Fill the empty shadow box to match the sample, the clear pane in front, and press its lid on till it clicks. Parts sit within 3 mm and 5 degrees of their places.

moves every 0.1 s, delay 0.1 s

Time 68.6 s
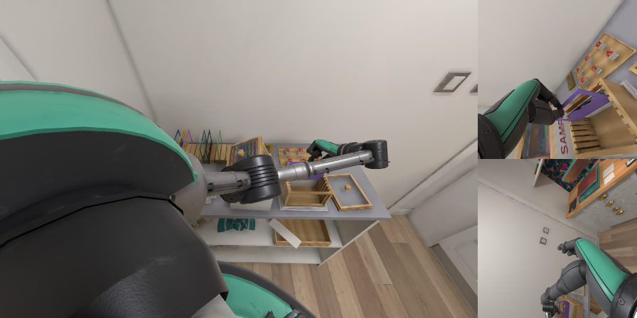C546 R644529236477497597592532523096t515488623i521606624m504606625r487607622l472604602e580587159 L567623361452587508509514401000t515460625i517448626m507456566r490458559l479460554e511577308 E545546

L499527500500500500500e504496499
L500521499e504497498
L500515499e504497498
L500511500e503498498
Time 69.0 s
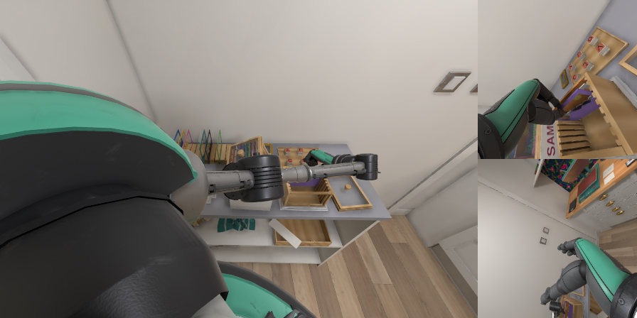C546 R644529236477497597592532523096t515488623i521606624m504606625r487607622l472604602e580586159 L567633361452587508509514401000t515460625i517447626m507456566r490458559l479460554e512575307 E545546

L500509500e503498499
Le502499500
hold
hold
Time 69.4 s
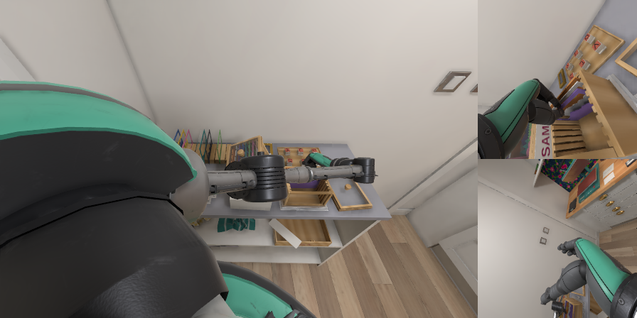C546 R644529236477497597592532523096t515488623i521606624m504606625r487607622l472604602e580587159 L567636361452587508509514401000t515460625i517447626m507456566r490458559l479460554e514574307 E545546

L499500500
hold
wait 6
L499500499t501497499i501503499
L499500498t499500500i500501500
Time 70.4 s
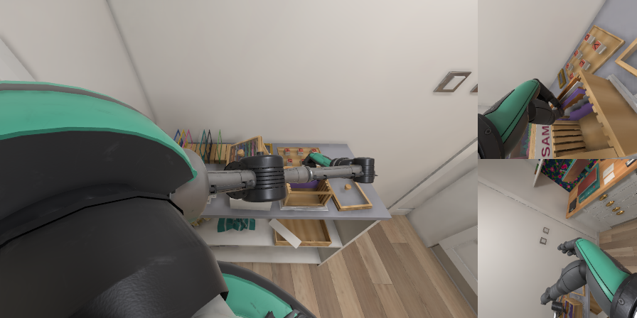C546 R644529236477497597592532523096t515488623i521606624m504606625r487607622l472604602e580587159 L567636361452587508509514401000t515460625i517447626m507456566r490458559l479460554e514574307 E545546

L499500497t500501500i500499500
Lt500502500i500499500e499498503
L499499498t500503500i500499499
L499498498t500504500i500499499
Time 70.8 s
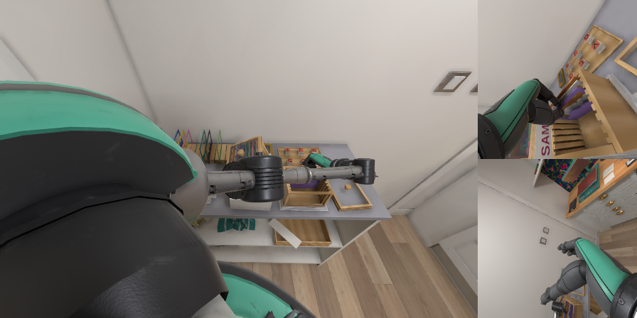C546 R644529236477497597592532523096t515488623i521606624m504606625r487607622l472604602e580587159 L567636360452587509508514401000t515461625i517444627m507456566r490458559l479460554e513574307 E545546

L500493498t500506500i499494499m500501503r500500502l500500502
L499486499t500504500i498495499m500500502r500502503l500501504
L497478502500501500500i498496499m500500502r500502504
L494473508500503500500i499499500m500500502r500502503l500500504
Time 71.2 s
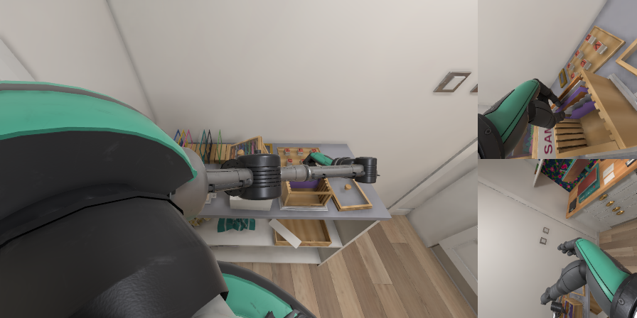C546 R644529236477497597592532523096t515488623i521606624m504606625r487607622l472604602e580587159 L567633360452587509508514401003t515466625i516439625m507456568r490459561l479461556e511574309 E545546

L484474521500507499500i500501501r500500502l501500502
L473478535501511499500m500500502r500500502
L466480544501513498500m500500502l500500501
L464479547501514498500m500500502r500500502
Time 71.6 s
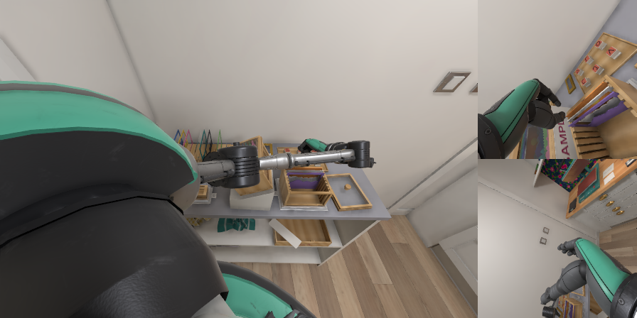C546 R644529236477497597592532523096t515488623i521606624m504606625r487607622l472604602e580587159 L560623369454588514499515401004t515467625i515439626m507456570r490460564l479461559e498577319 E545546

L463479547501515498500m499500502
L463479547501515498500m499500502r500499501
L461480545501516499500m500500502
L458482543500517499500
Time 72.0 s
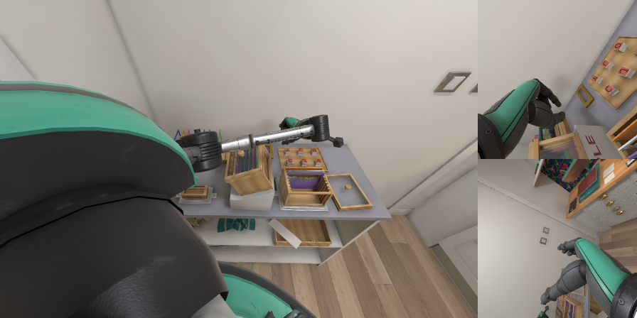C546 R644529236477497597592532523096t515488623i521606624m504606625r487607622l472604602e580587159 L545614390461589524477516404004t515467625i515439626m506456573r490460566l478461560e476575330 E545546

L453487539498519501500
L448491535497520503500e441475507
L443496528495522505500
L440500521493523507500
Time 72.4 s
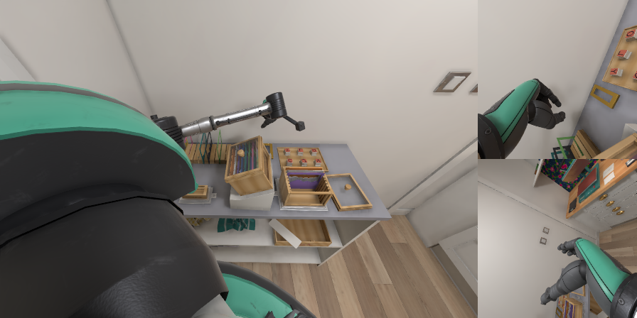C546 R644529236477497597592532523096t515488623i521606624m504606625r487607622l472604602e580587159 L525608407468589532451514414004t515467625i515439626m506456574r490460566l478461560e451567335 E545546

L439504515492523509500
L439508510492523510500
L438511507492522510500
L436512505491521509500
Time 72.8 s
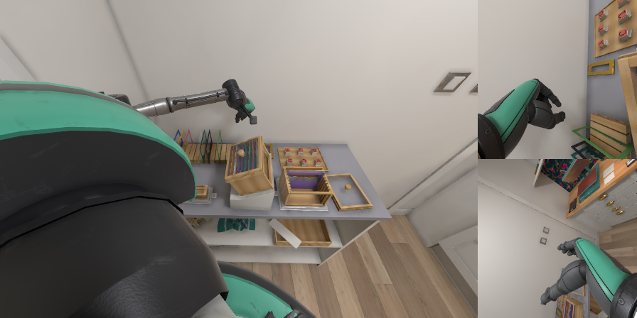C546 R644529236477497597592532523096t515488623i521606624m504606625r487607622l472604602e580587159 L499609415467588534424497436004t515467625i515439626m506456574r490460566l478461560e429552332 E545546

L436513504491518506500
L436513504492515504500
L435513503493512502500
L435512502494509500500
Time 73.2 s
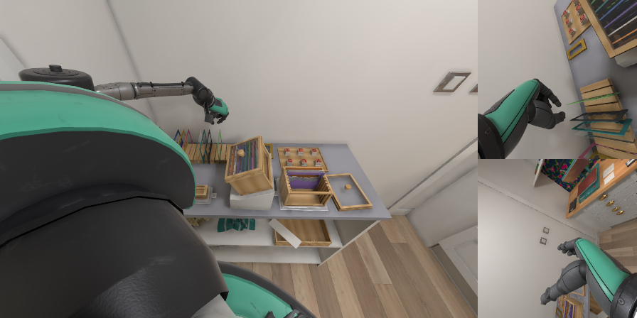C546 R644529236477497597592532523096t515488623i521606624m504606625r487607622l472604602e580587159 L472614416468589533410482461004t515467625i515439626m506456574r490460566l478461560e419539328 E545546

L436512501494507498500
L437511501494505497500
L438511501494504496500
L442513501495504495500
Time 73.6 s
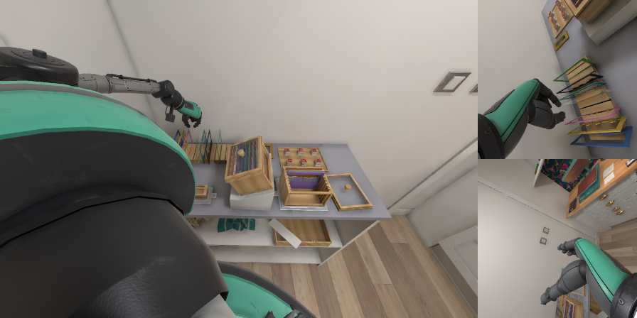C546 R644529236477497597592532523096t515488623i521606624m504606625r487607622l472604602e580587159 L444619417473592529406481473004t515467625i515439626m506456574r490460566l478461560e416533326 E545546

L458520501497503496500
L475527500498502498500
L489525499
L498518500
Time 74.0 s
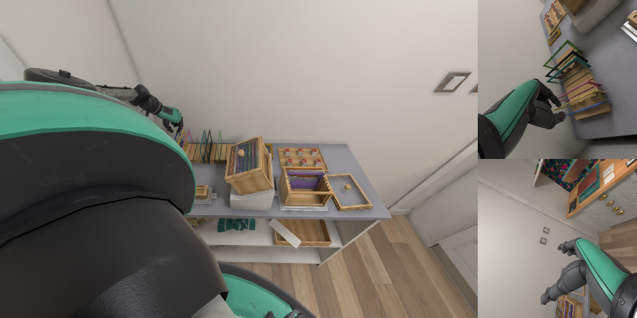C546 R644529236477497597592532523096t515488623i521606624m504606625r487607622l472604602e580587159 L425628417480595525403486478004t515467625i515439626m506456574r490460566l478461560e419543328 E545546

L500510500
L500505500
hold
hold
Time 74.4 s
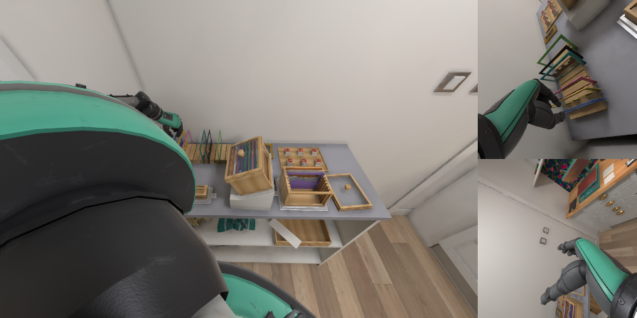C546 R644529236477497597592532523096t515488623i521606624m504606625r487607622l472604602e580587159 L424633417480595525404485478004t515467625i515439626m506456574r490460566l478461560e421548329 E545546

L500500500
hold
hold
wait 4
Le499505499
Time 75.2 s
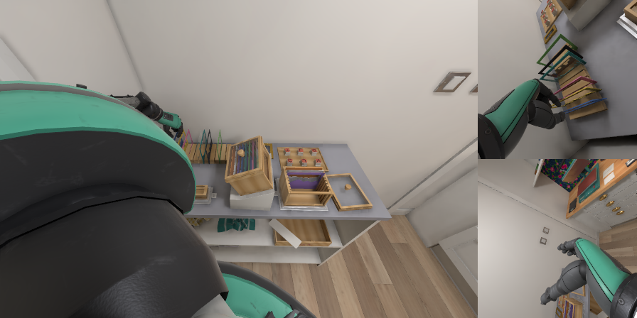C546 R644529236477497597592532523096t515488623i521606624m504606625r487607622l472604602e580587159 L424633417480595525404485478004t515467625i515439626m506456574r490460566l478461560e421548329 E545546

hold
L500500500e498508496
L501499501e499510496
Le499510496
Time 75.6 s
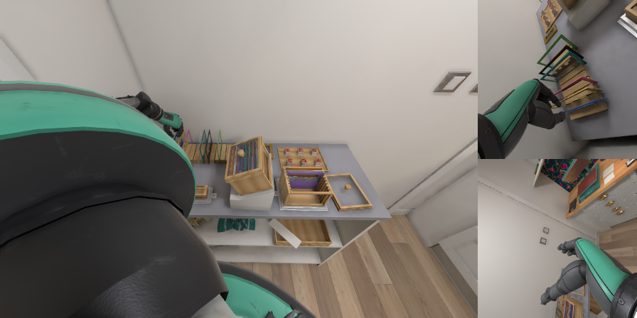C546 R644529236477497597592532523096t515488623i521606624m504606625r487607622l472604602e580587159 L424634417480595525404485478004t515467625i515439626m506456574r490460566l478461560e421550328 E545546

Le499509496
L500500500e500511496
Le501512496
L500499500e502513496
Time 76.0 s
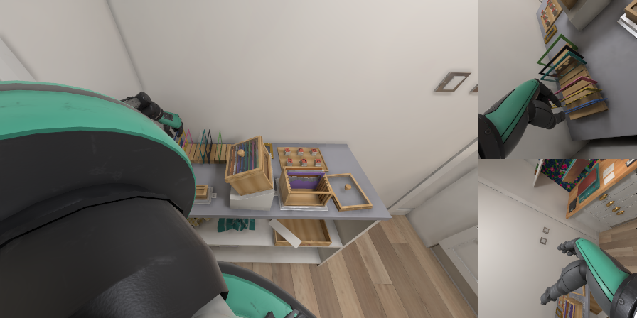C546 R644529236477497597592532523096t515488623i521606624m504606625r487607622l472604602e580587159 L424633417480595525404485478004t515467625i515439626m506456574r490460566l478461560e421555326 E545546

L500499501e504513496
Le505513497
Le506514497
L500499500e506514497
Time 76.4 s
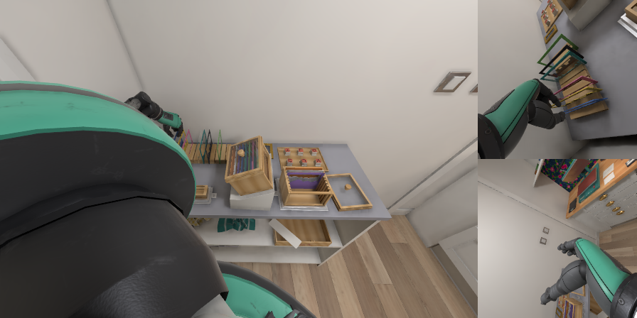C546 R644529236477497597592532523096t515488623i521606624m504606625r487607622l472604602e580587159 L424634417480595524404485478004t515467625i515439626m506456574r490460566l478461560e422561324 E545546

Le508514498
L500499500500500501500e510513499
L500499501e511512500
L499499501e512510501
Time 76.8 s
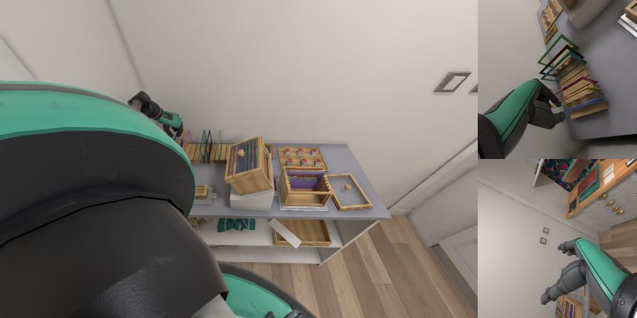C546 R644529236477497597592532523096t515488623i521606624m504606625r487607622l472604602e580587159 L424633417480595524404485478004t515467625i515439626m506456574r490460566l478461560e425567324 E545546

Le507506500
hold
L500500500
hold
hold
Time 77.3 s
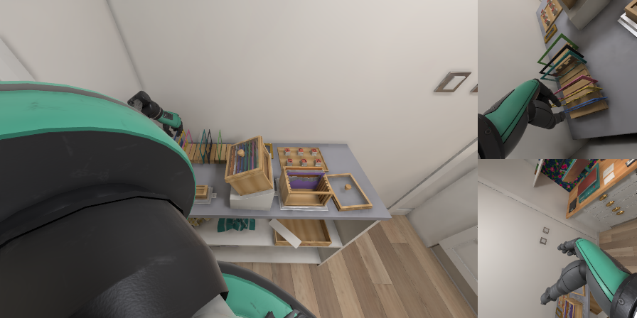C546 R644529236477497597592532523096t515488623i521606624m504606625r487607622l472604602e580587159 L424633417480595524404485478004t515467625i515439626m506456574r490460566l478461560e428569324 E545546

L497503499
L495506499
L496507499
L498507499
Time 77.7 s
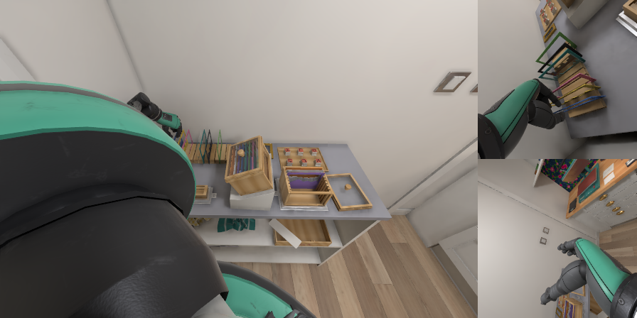C546 R644529236477497597592532523096t515488623i521606624m504606625r487607622l472604602e580587159 L423635416480595524404485478004t515467625i515439626m506456574r490460566l478461560e429569324 E545546

L499507500
L499506500
L500503500
hold
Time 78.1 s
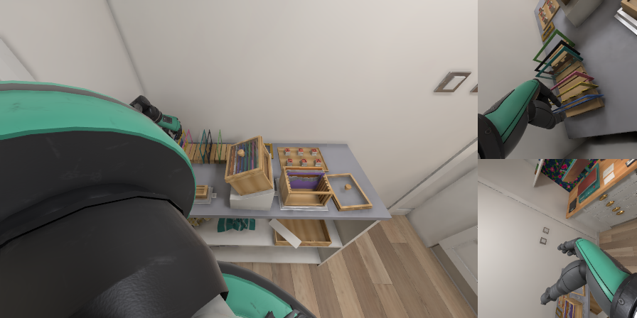C546 R644529236477497597592532523096t515488623i521606624m504606625r487607622l472604602e580587159 L422638416480595524404485478004t515467625i515439626m506456574r490460566l478461560e430569326 E545546

L500500500
hold
hold
Lt500496500i501505500
